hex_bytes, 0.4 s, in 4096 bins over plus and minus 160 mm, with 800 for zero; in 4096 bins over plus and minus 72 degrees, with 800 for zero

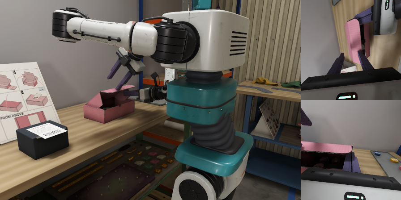R -120 264 1109, -80 15 57, 59 5 81, 2. L -159 182 978, -56 74 37, 61 67 -41, 55. Base. Camera 361, 0 26 97, 100 -1 0

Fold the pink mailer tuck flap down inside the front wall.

800800800802800803DC68047D07CD800800800906800800800
